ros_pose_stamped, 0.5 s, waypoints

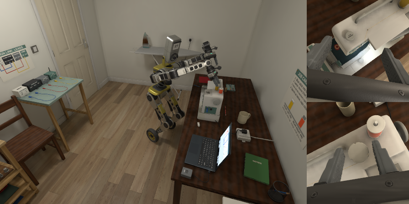R 617 -11 356, 56 13 -82, 23 -97 0, 47. L 451 191 427, 62 -19 -77, -29 -96 0, 84. Base. Camera 1174 -1342 1090, -59 57 -57, 71 71 -3
right_pose: {position: {x: 0.6173, y: -0.0106, z: 0.3559}, orientation: {x: -0.947, y: -0.109, z: -0.299, w: 0.033}}
right_gripper: {position: 0.0474}
left_pose: {position: {x: 0.4506, y: 0.1906, z: 0.4273}, orientation: {x: 0.929, y: -0.137, z: 0.339, w: 0.051}}
left_gripper: {position: 0.0839}
base: {forward: 0.0000, left: 0.0000, turn_left: 0.000}

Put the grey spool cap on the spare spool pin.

right_pose: {position: {x: 0.6012, y: -0.0129, z: 0.3818}, orientation: {x: -0.947, y: -0.113, z: -0.298, w: 0.034}}
left_pose: {position: {x: 0.4507, y: 0.1904, z: 0.4269}, orientation: {x: 0.929, y: -0.137, z: 0.339, w: 0.051}}
